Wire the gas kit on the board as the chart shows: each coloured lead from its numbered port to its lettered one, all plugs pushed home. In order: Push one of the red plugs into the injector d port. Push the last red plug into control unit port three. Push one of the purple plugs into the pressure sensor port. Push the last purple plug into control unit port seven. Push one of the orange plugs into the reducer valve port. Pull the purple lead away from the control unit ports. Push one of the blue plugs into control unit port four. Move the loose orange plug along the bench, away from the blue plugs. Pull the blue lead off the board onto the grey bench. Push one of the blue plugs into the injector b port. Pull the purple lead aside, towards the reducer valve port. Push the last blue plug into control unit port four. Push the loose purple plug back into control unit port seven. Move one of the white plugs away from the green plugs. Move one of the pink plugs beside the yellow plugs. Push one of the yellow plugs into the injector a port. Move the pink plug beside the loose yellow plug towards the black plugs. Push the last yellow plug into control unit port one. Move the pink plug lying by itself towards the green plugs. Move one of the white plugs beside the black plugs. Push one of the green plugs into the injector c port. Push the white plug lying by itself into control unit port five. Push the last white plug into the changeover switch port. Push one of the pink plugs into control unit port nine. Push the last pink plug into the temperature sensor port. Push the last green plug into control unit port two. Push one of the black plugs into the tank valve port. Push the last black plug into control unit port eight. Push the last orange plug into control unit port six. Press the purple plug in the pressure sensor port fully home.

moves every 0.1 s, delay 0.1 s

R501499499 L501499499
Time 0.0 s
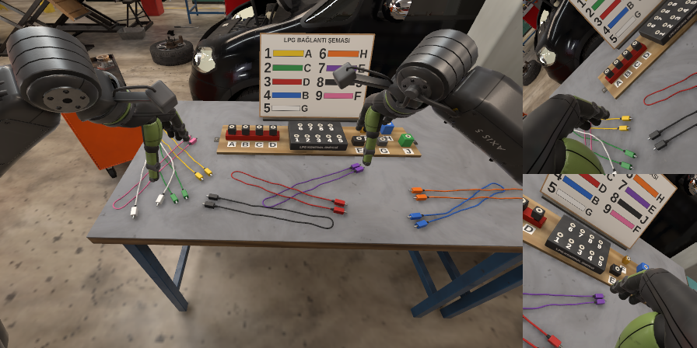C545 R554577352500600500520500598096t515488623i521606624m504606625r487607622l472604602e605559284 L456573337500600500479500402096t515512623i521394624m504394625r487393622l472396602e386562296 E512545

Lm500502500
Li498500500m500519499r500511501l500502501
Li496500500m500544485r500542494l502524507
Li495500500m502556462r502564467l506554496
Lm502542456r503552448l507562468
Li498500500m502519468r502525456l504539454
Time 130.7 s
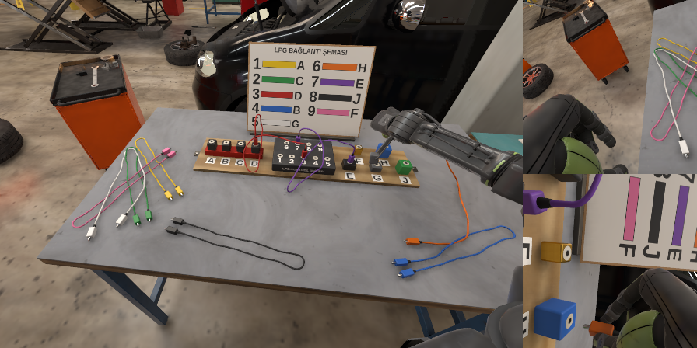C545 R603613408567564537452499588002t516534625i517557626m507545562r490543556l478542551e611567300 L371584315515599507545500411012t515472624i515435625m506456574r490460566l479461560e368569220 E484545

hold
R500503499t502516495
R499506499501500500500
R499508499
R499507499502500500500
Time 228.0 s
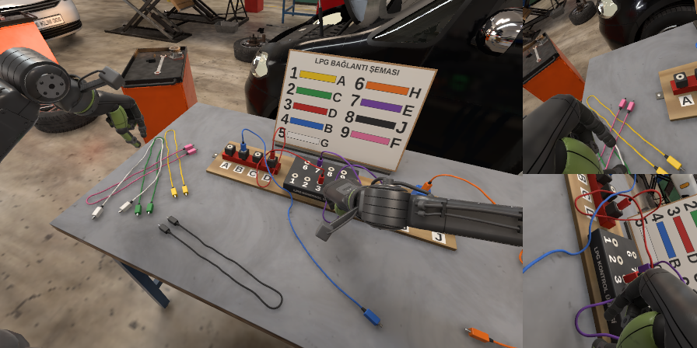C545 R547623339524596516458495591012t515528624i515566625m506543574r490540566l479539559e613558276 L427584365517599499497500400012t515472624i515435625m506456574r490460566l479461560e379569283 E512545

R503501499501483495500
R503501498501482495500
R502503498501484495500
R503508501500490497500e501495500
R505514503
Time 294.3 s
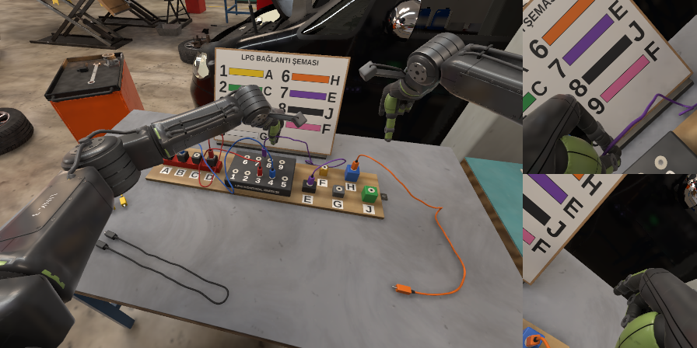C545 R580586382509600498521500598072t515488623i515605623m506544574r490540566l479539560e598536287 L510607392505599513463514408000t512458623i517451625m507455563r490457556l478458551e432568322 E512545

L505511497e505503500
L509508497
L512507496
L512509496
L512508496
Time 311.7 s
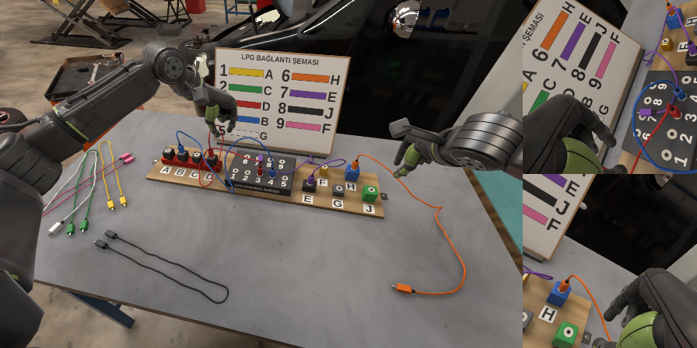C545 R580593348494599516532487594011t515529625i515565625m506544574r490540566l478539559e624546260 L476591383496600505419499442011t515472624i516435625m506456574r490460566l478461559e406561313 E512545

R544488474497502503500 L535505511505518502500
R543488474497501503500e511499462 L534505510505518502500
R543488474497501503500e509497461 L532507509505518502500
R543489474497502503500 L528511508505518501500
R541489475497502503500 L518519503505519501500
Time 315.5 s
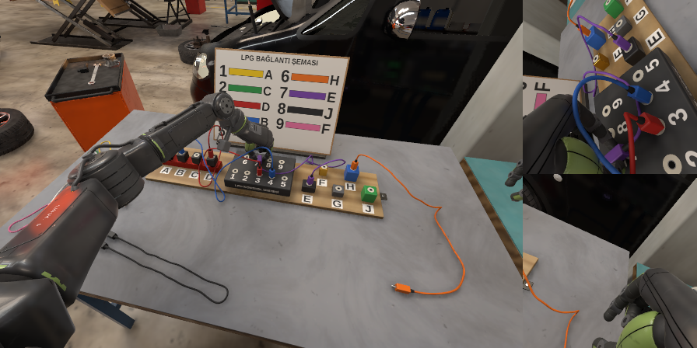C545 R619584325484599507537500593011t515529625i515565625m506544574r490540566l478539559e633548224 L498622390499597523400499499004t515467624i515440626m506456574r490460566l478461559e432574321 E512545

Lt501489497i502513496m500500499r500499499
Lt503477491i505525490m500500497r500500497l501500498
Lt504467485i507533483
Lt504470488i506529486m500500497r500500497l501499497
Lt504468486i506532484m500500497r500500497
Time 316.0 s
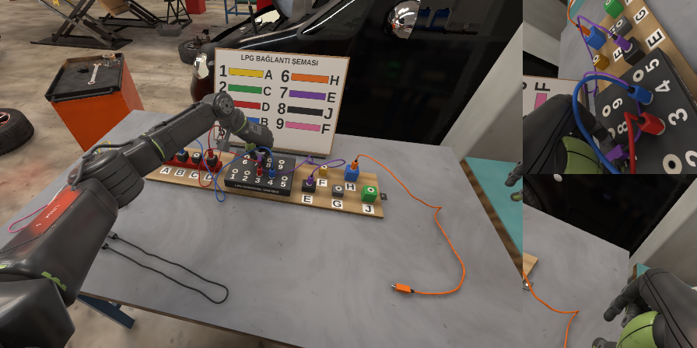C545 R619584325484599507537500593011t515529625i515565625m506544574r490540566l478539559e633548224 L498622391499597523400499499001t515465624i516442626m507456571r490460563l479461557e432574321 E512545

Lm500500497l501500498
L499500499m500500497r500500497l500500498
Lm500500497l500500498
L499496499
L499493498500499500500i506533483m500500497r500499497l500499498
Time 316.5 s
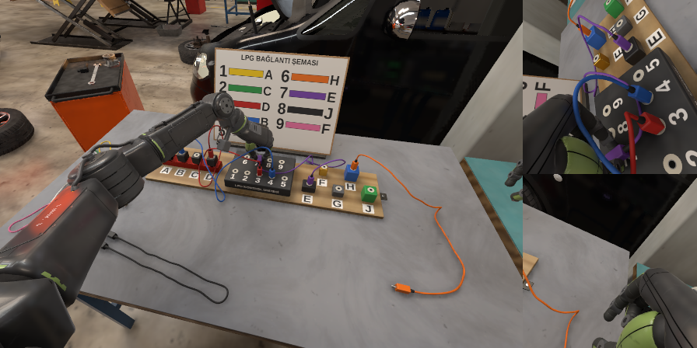C545 R619584325484599507537500593011t515529625i515565625m506544574r490540566l478539559e633548224 L498622391499597523400499499000t514465624i516442626m507456567r490460559l479460554e432574321 E512545

L500493499500492500500t504471487i505530485m500500497l500499498
L500496499500486500500t503479492i503522491l500499498
L500498499501483500500t503484495i503517494m500499498r500499499l500499498
L501499499501482499500
L502499499501482499500r500498499
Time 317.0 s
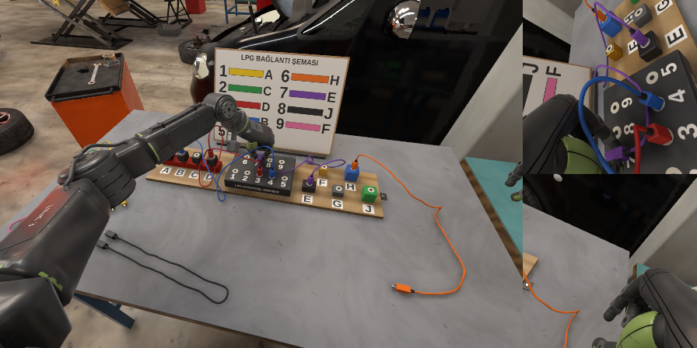C545 R619584325484599507537500593011t515529625i515565625m506544574r490540566l478539559e633548224 L499620390494597522402499478001t513465624i519442627m507455563r490459557l478458551e429574320 E512545

L501498500500482499500
L500498500500482500500
L500498500501482500500
L501499499501482500500e501496501
L501499499500482500500
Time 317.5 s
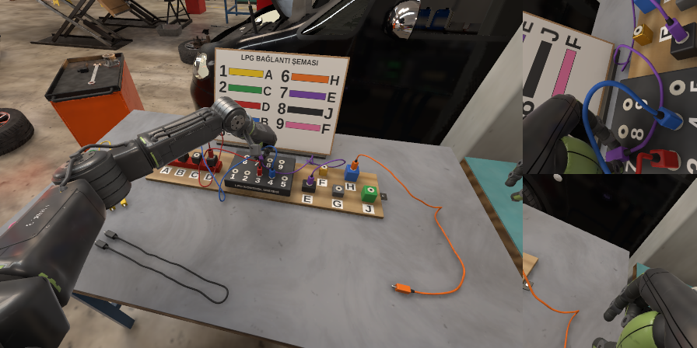C545 R619584325484599507537500593011t515529625i515565625m506544574r490540566l478539559e633548224 L499620390487597520415500447001t513465625i518442627m507455563r490457556l478458550e427574320 E512545

L501498500500482500500
L501499499500482500500
L500499499500482500500
L500499499500482500500
L500499500501482500500
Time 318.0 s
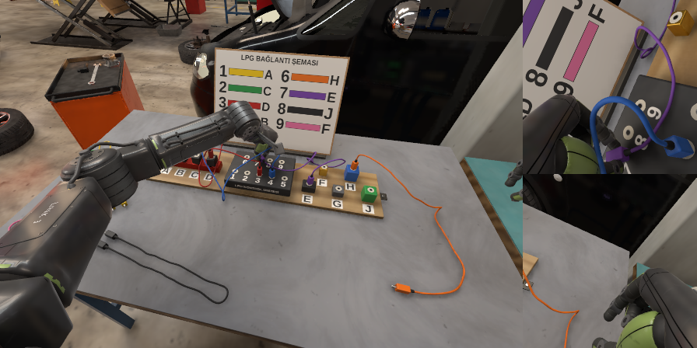C545 R619584325484599507537500593011t515529625i515565625m506544574r490540566l478539559e633548224 L500620390482597514438499421001t513465625i518442627m507455563r490457556l478458550e430573321 E512545

L500499500501482500500
L500498500500482500500
L500498500500482500500
L501498499501482500500
L500499499501482500500
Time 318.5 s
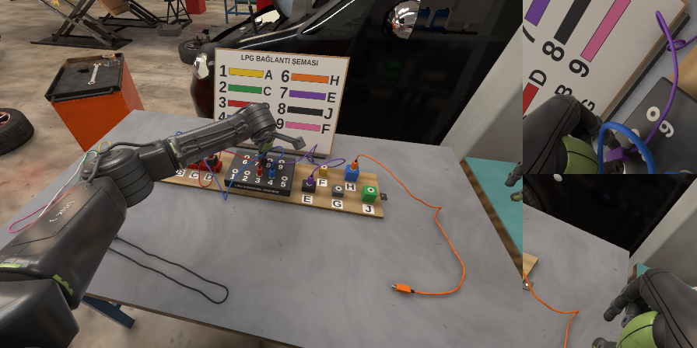C545 R619584325484599507537500593011t515529625i515565625m506544574r490540566l478539559e633548224 L500620391478597507468500405001t513465625i518443627m507455563r490457556l478458550e437574322 E512545

L500499500500482500500
L500499500500483500500
L500502499500490500500e513496502
L499506499
hold
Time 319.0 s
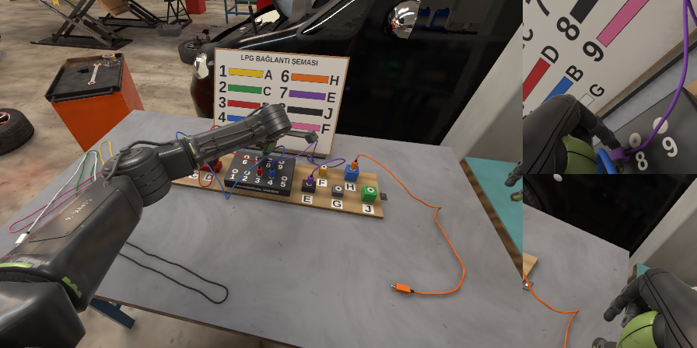C545 R619584325484599507537500593011t515529625i515565625m506544574r490540566l478539559e633548224 L500621390477597501494500400001t513465625i518443627m507455563r490457556l478458550e445573322 E512545

L499501499
hold
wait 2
Lt504485495i501516494m500500501r500500501l500500501
Lt503494498i499507497m500501505r500502503l501502502
Lt502503500i498497499m500501509r500502505l501503505
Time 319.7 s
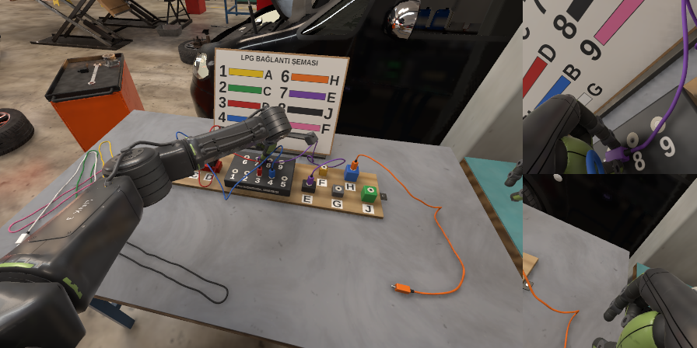C545 R619584325484599507537500593011t515529625i515565625m506544574r490540566l478539559e633548224 L501622391477597502494500400001t513465625i519443627m507455563r490457556l478458551e445574322 E512545

Lt503506500i498492499m500499508r500502508l501502508
Lt503506500i498491499m500500506r500501507
Lt502506500i498493500m500501504l500500504
Li498498500m500501501
Lm500500501
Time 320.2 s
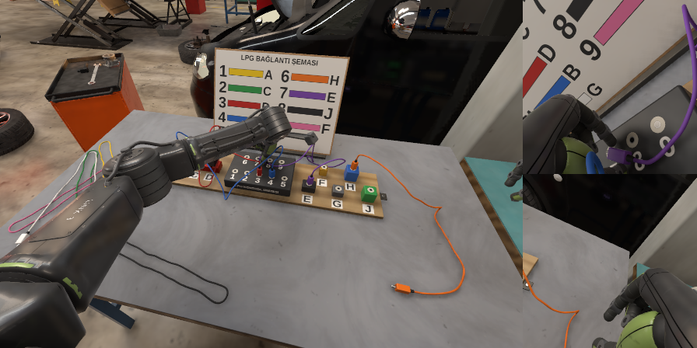C545 R619584325484599507537500593011t515529625i515565625m506544574r490540566l478539559e633548224 L501622390477597502494500400012t515472625i516434625m507456573r490460565l479461559e445574322 E512545

Lt500501499
Lt500500499i500501500
L499493499
L499481499t500496500i501504499
L499472499t500490498i501510497m500500498r500499498l500500498
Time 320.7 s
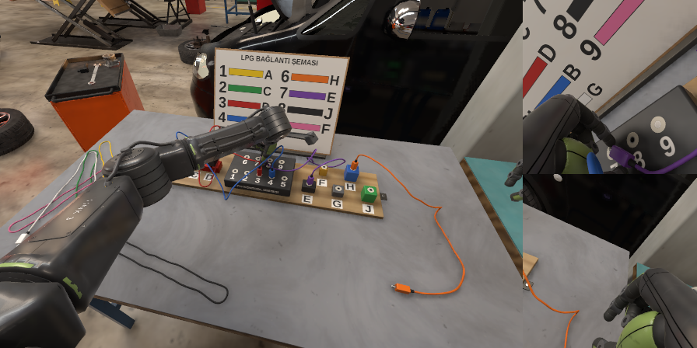C545 R619584325484599507537500593011t515529625i515565625m506544574r490540566l478539559e633548224 L501621390477597501494500400014t516474624i515434625m507456574r490460566l479461559e445573322 E512545

L499469499500499500500t501484496i503516495m500500497r500500497l501500497
L499470499t500501500i500500501m499500500r500500501l500500501
L500470499t500507502i499491502
L499470499t499510503l500500502
L499470499i499494501m500500501
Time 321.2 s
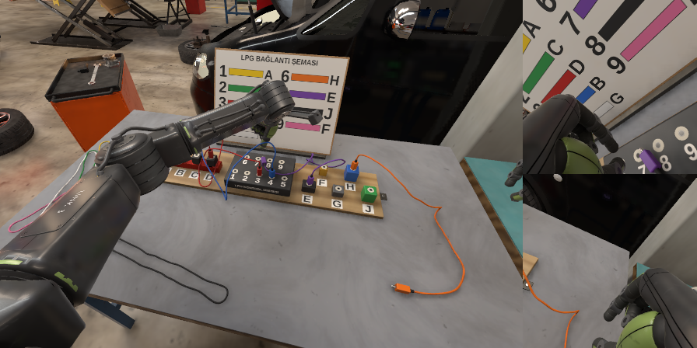C545 R619584325484599507537500593011t515529625i515565625m506544574r490540566l478539559e633548224 L501606390477597501494500400005t516468623i516440624m506456573r490460565l479461559e445567324 E512545

L499477499
L499489499
hold
hold
hold
hold
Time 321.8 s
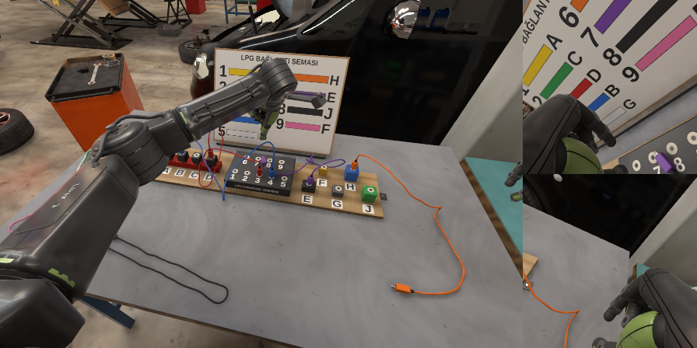C545 R619584325484599507537500593011t515529625i515565625m506544574r490540566l478539559e633548224 L501597390477597501494500400012t515472624i515434625m506456574r490460566l479461560e445563324 E512545

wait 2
L498500499500504500500
L498501499500509500500
L499502499500514500500
L499503498500518500500
L499504498500519500500e483502498
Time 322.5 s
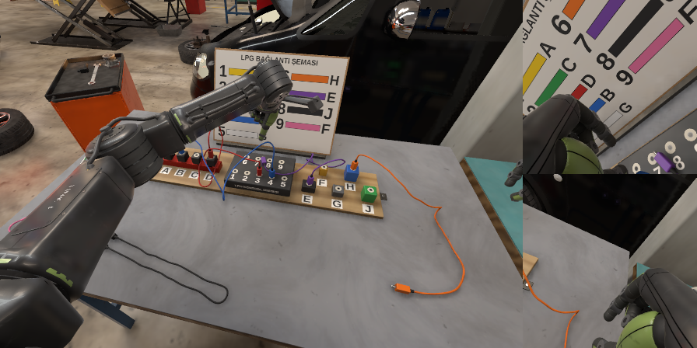C545 R619584325484599507537500593011t515529625i515565625m506544574r490540566l478539559e633548224 L501598390477597504482500402012t515472624i515434625m506456574r490460566l479461560e442564324 E512545

L499504498500519499500
L500503498500520499500
L500504498499520500500
L499504498499519500500
L499504498500519499500
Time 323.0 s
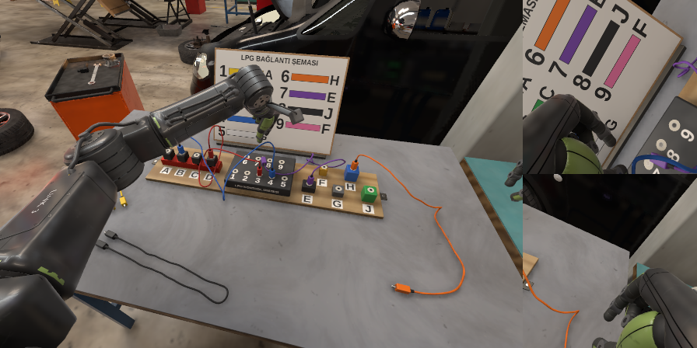C545 R619584325484599507537500593011t515529625i515565625m506544574r490540566l478539559e633548224 L501601390480597512447500415012t515472624i515434625m506456574r490460566l479461560e434565323 E512545

L499504498500520499500
L499503498500520500500
L498504499500519500500
L499504499500519500500
L499504498500520500500
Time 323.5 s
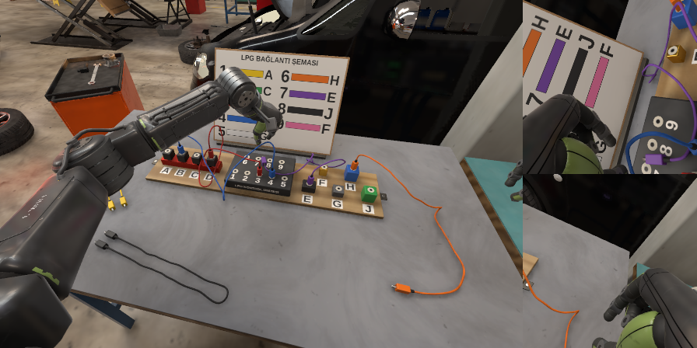C545 R619584325484599507537500593011t515529625i515565625m506544574r490540566l478539559e633548224 L502603390485597518420499440012t515472624i515434625m506456574r490460566l479461560e429568322 E512545

L499504498500520500500
L499504498499519499500
L499505498499519499500
L498511496500516500500
L497516493500511500500
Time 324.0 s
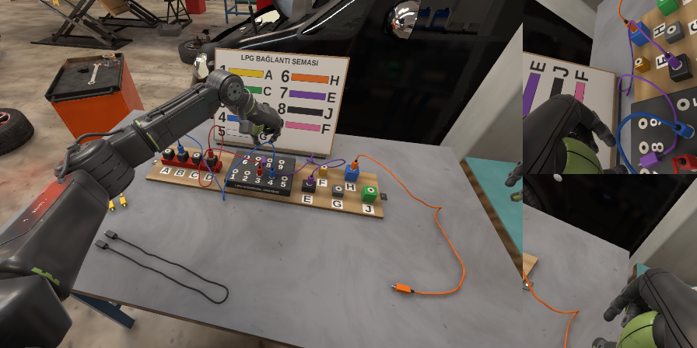C545 R619584325484599507537500593011t515529625i515565625m506544574r490540566l478539559e633548224 L502606389493597521404500472012t515472624i515434625m506456574r490460566l479461560e429570321 E512545

L497516493500506500500
L498512495
L498506497
hold
hold
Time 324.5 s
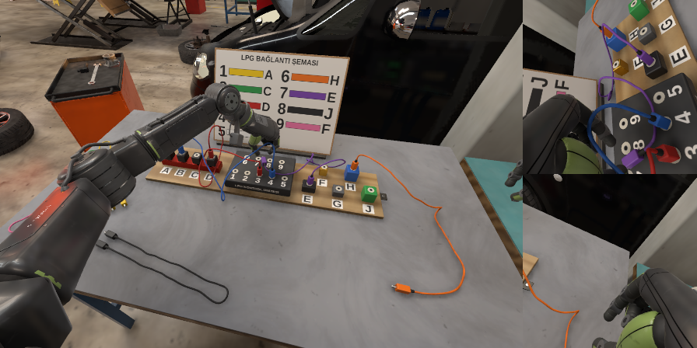C545 R619584325484599507537500593011t515529625i515565625m506544574r490540566l478539559e633548224 L502613387496597522401500483012t515472624i515434625m506456574r490460566l479461560e429573320 E512545

L499499499
L499500499
L499506499500501500500e500499500
L498511499500502500500
L498512501
L499512501
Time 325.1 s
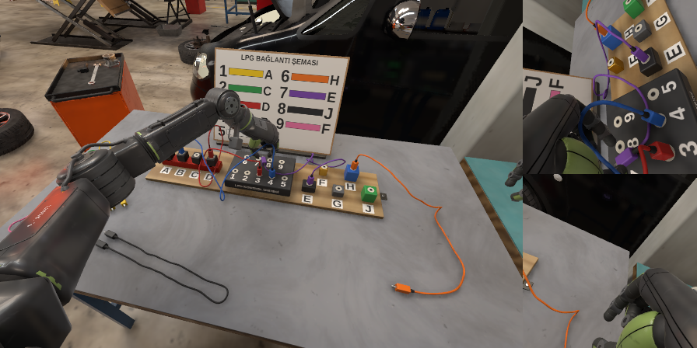C545 R619584325484599507537500593011t515529625i515565625m506544574r490540566l478539559e633548224 L501617387496597522401499484012t515472624i515434625m506456574r490460566l479461560e428574320 E512545

L499511501
L498509501
L498506501
L499504500
hold
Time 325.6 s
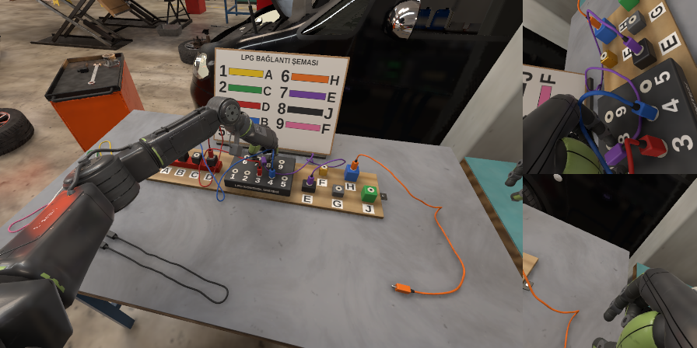C545 R619584325484599507537500593011t515529625i515565625m506544574r490540566l478539559e633548224 L501622388496597522401499484012t515472624i515434625m506456574r490460566l479461560e430576320 E512545

hold
Lt500494500i500505500
hold
Li500505500
L498500500t500496500i501506500
Lt500496500
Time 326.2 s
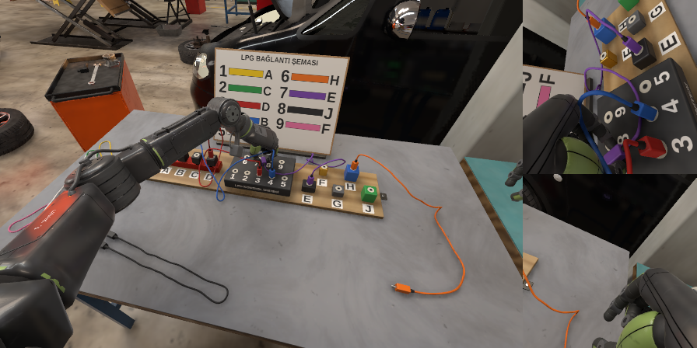C545 R619584325484599507537500593011t515529625i515565625m506544574r490540566l478539559e633548224 L501622388496597522401500484005t515467624i515439626m506456574r490460566l479461560e430576320 E512545

Lt500499500i500502500
Lt501487496i502514495m500500499r500500499l500500499
Lt502476490i504525489m500500497r500500497l501500497
Lt504468486i507532484
Li506531484m500500497r500500497
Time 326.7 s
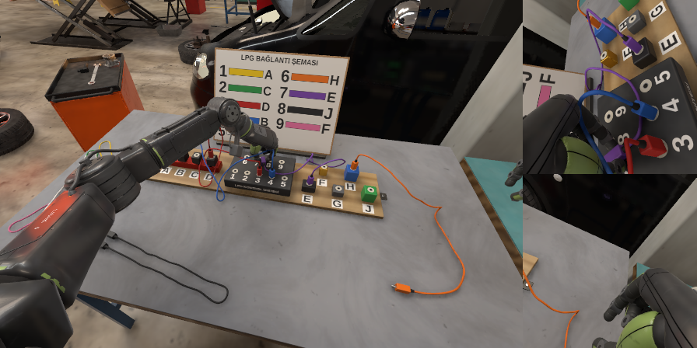C545 R619584325484599507537500593011t515529625i515565625m506544574r490540566l478539559e633548224 L501622389496597522401500484001t515465624i516442626m506456573r490460565l479461559e430576320 E512545

Lm500500497r500500497l501500497
Lm500500497
Lm500500497r500500497
L499499499m500500497r500500497l500500498
L500492501500499500500
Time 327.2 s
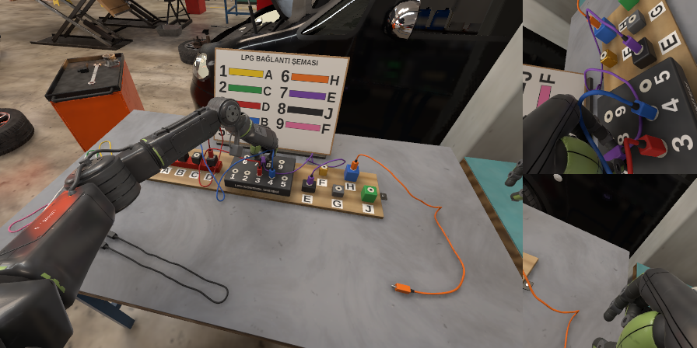C545 R619584325484599507537500593011t515529625i515565625m506544574r490540566l478539559e633548224 L501622388496597522401500484001t514464624i516442625m506456568r491460560l480461554e430576320 E512545

L502485503500497500500m500500497r499499497l500499498
L505478503501495500500t503476490i504524489m500500497
R499498499 L507476503501493500500t502484495i503516494l500499499
L510478501501490500500t502485495m500500497r500499499l500499499
L513482499500488500500m500499498
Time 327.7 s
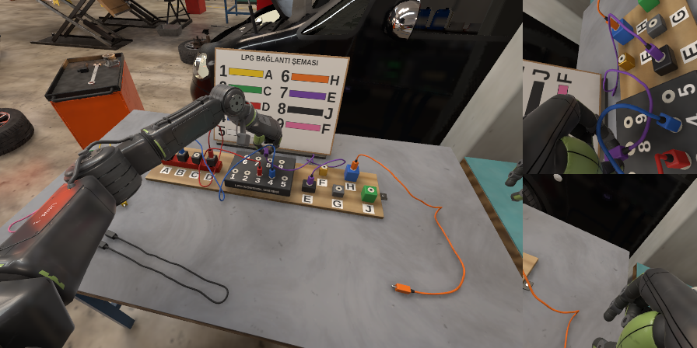C545 R619584325484599507537500593011t515529625i515565625m506544574r490540566l478539559e633548224 L504613390494597522403499475001t513465624i518442626m506456564r490459557l479460552e431573321 E512545

L516486497500486499500t503485495r500499499l500499499
L518489497501484499500
L519491495501484500500
L520491494500484500500r500498499
L519491494500483500500
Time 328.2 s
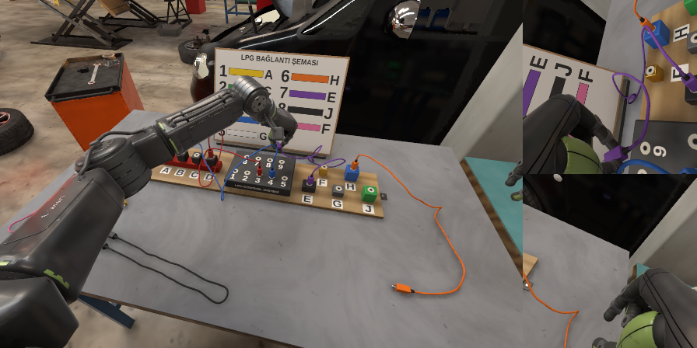C545 R619584325484599507537500593011t515529625i515565625m506544574r490540566l478539559e633548224 L513607388488597520414500450002t513465624i517442626m506455562r490458556l478459551e436569323 E512545

L518492494501483500500
L517493492501483500500e519492502
L515494488500483500500
L512495483500483500500
L508498477500483500500
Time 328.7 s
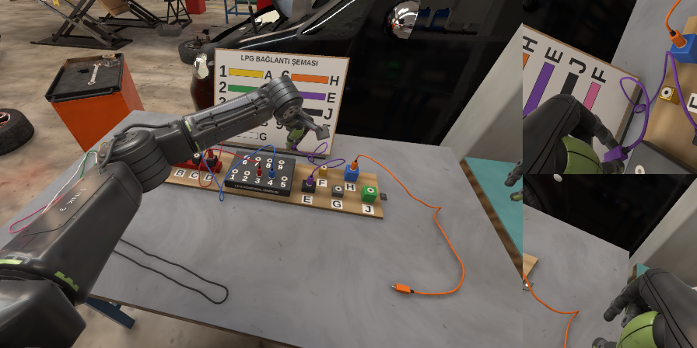C545 R619584325484599507537500593011t515529625i515565625m506544574r490540566l478539559e633548224 L523605384482597515434500425002t513465624i517442626m506455562r490457555l478459551e446566324 E512545

L505499473500483499500t503483494i502517493
L503501471500483500500t504480493i503520492
L502503470500484500500t504477491i504523490
L501504470500484500500t504475489i504526488
L498507471500483500500t505472488i504529486
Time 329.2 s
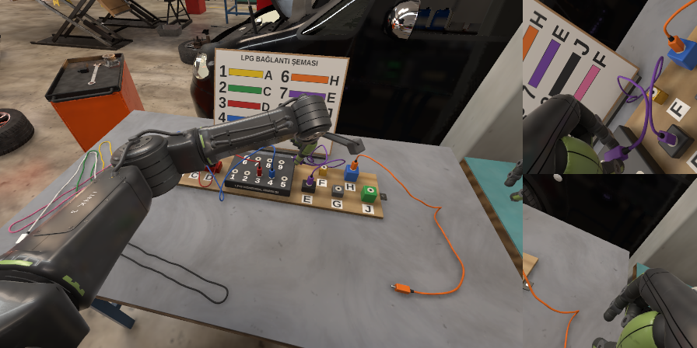C545 R619584325484599507537500593011t515529625i515565625m506544574r490540566l478539559e633548224 L525606369479597509461500408001t513465624i516442626m506455562r490457555l478459551e450568324 E512545

L495510471500483500500t505469486i506531484e509507498
L492514470500484500500
L489516470500484500500
L488518471499484501500e504512496
L487520471499484501500e503505498
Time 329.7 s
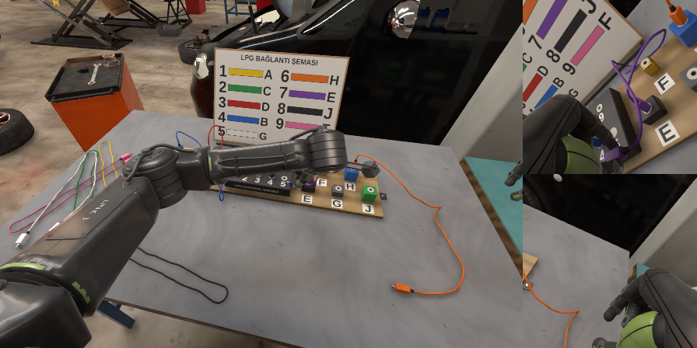C545 R619584325484599507537500593011t515529625i515565625m506544574r490540566l478539559e633548225 L522613353478597503491501400001t513464624i517442626m506455562r490457555l478459551e453574322 E512545

L487521473500485500500e502499500
L488522476500486500500e502499500
L489522480499488500500e503499500
L491521485499490500500t506473488i505528486e503499500
L493519491500493500500t505475490i504525489e503498500
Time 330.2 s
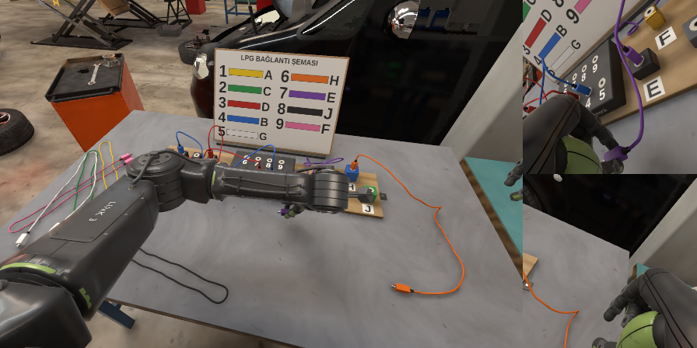C545 R619584325484599507537500593011t515529625i515565625m506544574r490540566l478539559e633548225 L516625340478597497516500401001t513464624i517442626m506455562r490457555l478459551e453575322 E512545

L495516495500496500500t504484494i502518493l500499500e502496501
L496511498500498500500t503486495i502516494e503496501
L497507500i503516494e502496501
L498504501e503499500
L498504501e501500500
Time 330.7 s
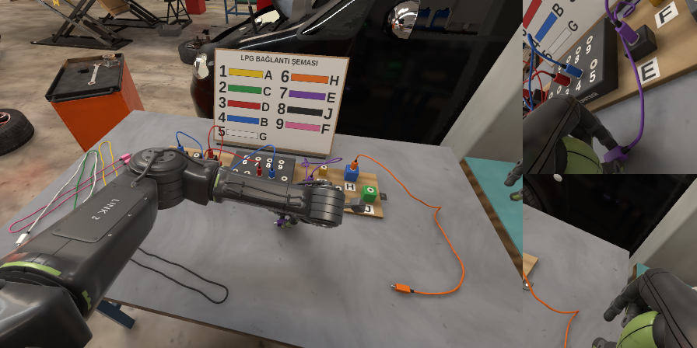C545 R619584325484599507537500593011t515529625i515565625m506544574r490540566l478539559e633548225 L514632339477597496522501403002t514465624i516442626m506455562r490457555l478458551e454573322 E512545

hold
hold
L499499499
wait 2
Lt501492498i501508497
Lt500501500i500501500
Lt500502500i500498500
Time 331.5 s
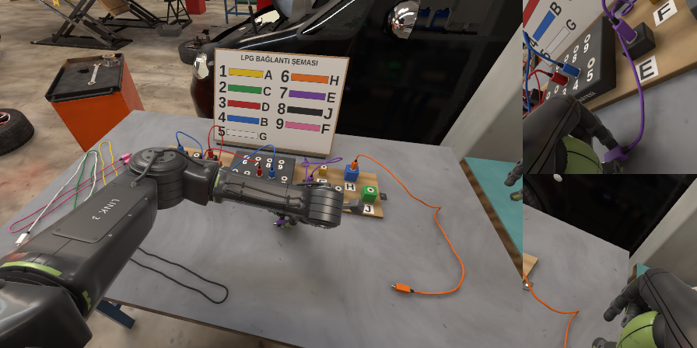C545 R619584325484599507537500593011t515529625i515565625m506544574r490540566l478539559e633548225 L514633339478597496522501402002t513465624i516442626m506455562r490457555l478458551e454573322 E512545

Lt500504500i499496500
Lt501506500i499493500m500500502r500501502l500501501
Li499494500m500503504r500504504l501503503
Lt501503500m500501505r500501505l501502506
Lt501500500i500499500m500501508r500501503l500501504
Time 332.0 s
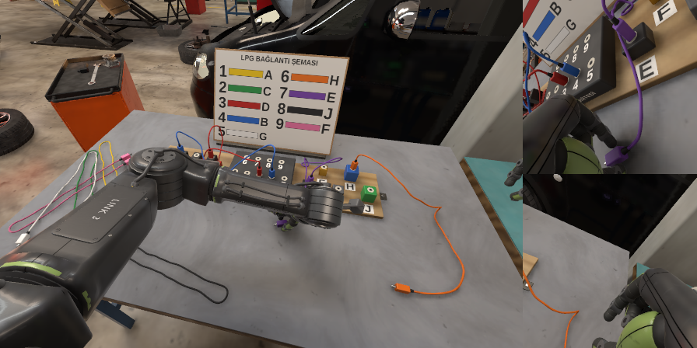C545 R619584325484599507537500593011t515529625i515565625m506544574r490540566l478539559e633548225 L514633339478597495522501402012t514472624i515435626m506455564r490458557l478459552e454573322 E512545

Lr500500506l500500502
Lm500500505l500500502
L499494500r500501505
L499485500m500500502
L499478499m500500502l500500502e501480505
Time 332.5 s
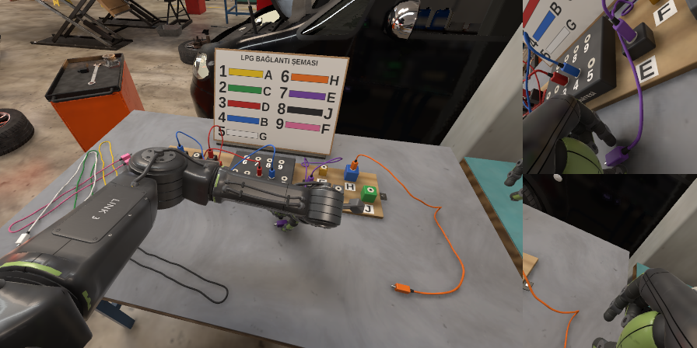C545 R619584325484599507537500593011t515529625i515565625m506544574r490540566l478539559e633548225 L514633339478597496522501402012t515472624i515434626m506457572r490460565l478460557e454573322 E512545

L499475499e503471506
L500475499l501501502e502471505
L500476499e504474503
L499482499e502479502
L498490500
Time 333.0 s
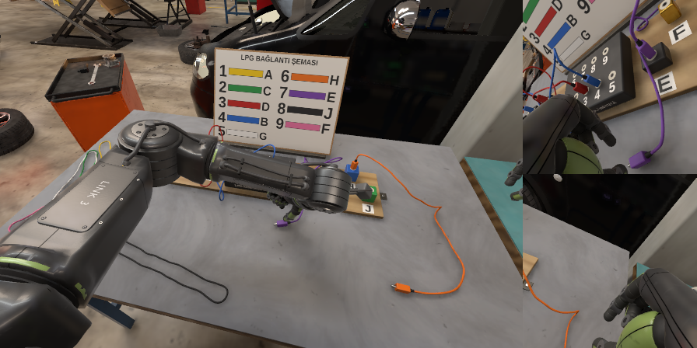C545 R619584325484599507537500593011t515529625i515565625m506544574r490540566l478539559e633548225 L514620339478597496522501402012t515472624i515434626m506457574r490460566l479461560e455560325 E512545

hold
L499499499
hold
L500495499
L500489500e505486500
Re500499500 L500480500e504471500
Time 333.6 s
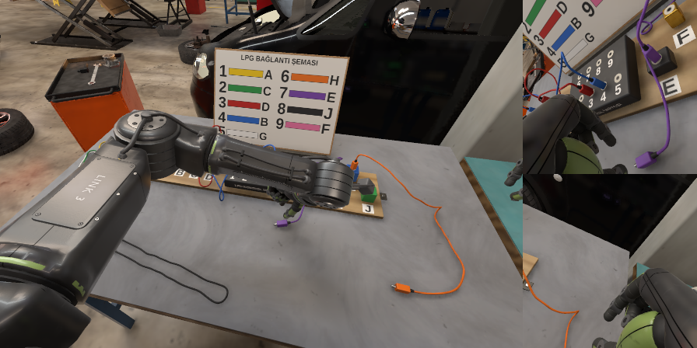C545 R619584325484599507537500593011t515529625i515565625m506544574r490540566l478539559e633548225 L514618339478597496522501402012t515472624i515434626m506457574r490460566l479461560e455557325 E512545

L498471501e503463499
L489471503500500499500e488473500
R498498499500500500500 L475476507500501498500e472476500
L462483510500502496500e458475498
L453486513501503495500e445482495
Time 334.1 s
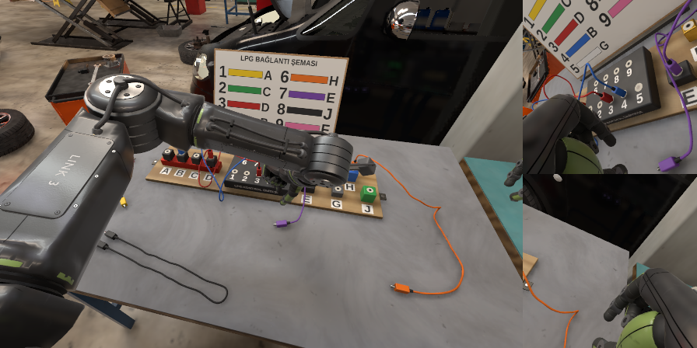C545 R619584325484598507537500593011t515529625i515565625m506544574r490540566l478539559e632548225 L509606341479598496521501402012t515472624i515434626m506457574r490460566l479461560e449542325 E512545

L449486513501504494500e437490490
L448486513501504493500
L449485514501504493500
L449485514501505494500
L448487514500505494500
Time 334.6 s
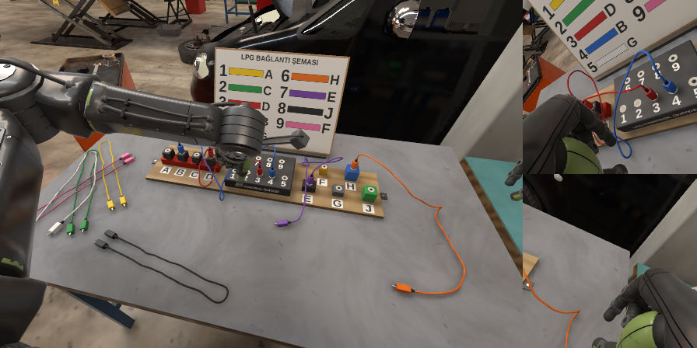C545 R619583325484599507537500593011t515529625i515565625m506544574r490540566l478539559e633548225 L484598349490600499515500401012t515472624i515434626m506457574r490460566l479461560e416536318 E512545

L448487514500504494500
L448486514501504493500
L448486514501504493500
L448487514500504494500
L448486514500504494500
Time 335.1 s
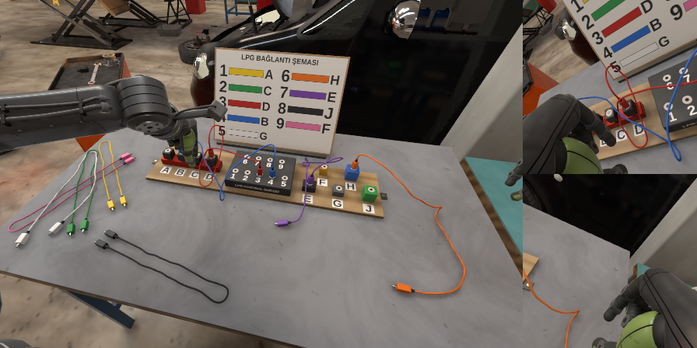C545 R619583325484599507537500593011t515529625i515565625m506544574r490540566l478539559e633548225 L457591357502600500506500400012t515472624i515434626m506457574r490460566l479461560e387541298 E512545

L449487513500504493500
L451487513501504493500
L459489511501504495500
L472492507500503496500
L485496504500502497500
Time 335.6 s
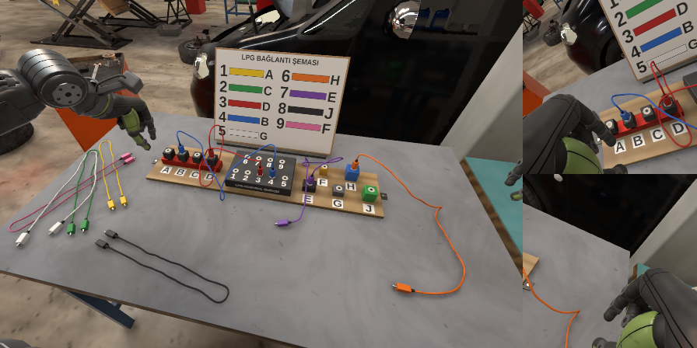C545 R619583325484599506537500593011t515529625i515565625m506544574r490540566l478539559e633548225 L431584364514599500498500400012t515472624i515434626m506457574r490460566l479461560e375547281 E512545

L494497501
hold
hold
hold
hold
hold
